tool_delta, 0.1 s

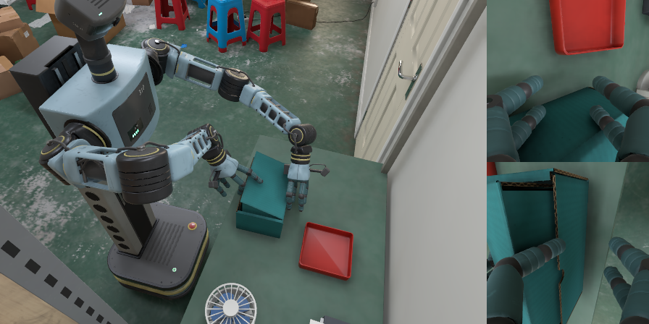R -6 804 583, 44 89 -12, -86 46 23, 44, tips 19 -10 129, 19 50 132, -19 50 132, -19 -73 127. L 183 836 548, -3 80 -60, -32 -57 -76, 50, tips 19 33 131, 19 -33 131, -19 -33 131, -19 33 131. Base. Camera 911, 1 76 65, 100 -1 0

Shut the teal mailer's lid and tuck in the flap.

R500516493470500499501t500498500i500500500m500500500r500510504 L500500500500500500501i500500500m500500500r500500500 B500500500
